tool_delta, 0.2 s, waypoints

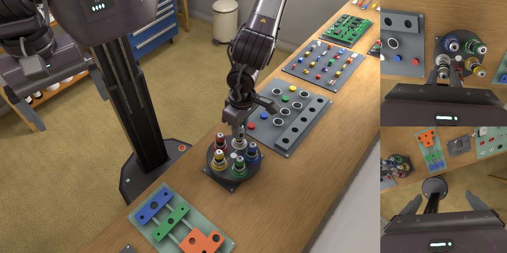R -250 323 337, 0 100 0, -83 0 -55, 110. L 85 619 496, 0 100 0, -68 0 -74, 27. Base. Camera 1581, -8 76 64, 99 10 0

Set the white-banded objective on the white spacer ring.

R500500500 L500499501500500500473 B500500500
